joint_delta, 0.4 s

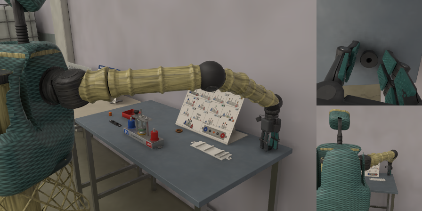R joints 105 63 36 52 -59 -64 -67, 720 -894 25, 0 0 -100, 72 -69 0, 46. Torso joints 729. Base. Camera -678 -1042 668, 83 47 -30, 48 -88 -4

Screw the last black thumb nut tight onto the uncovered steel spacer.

R499501501499501501498477 B500500500
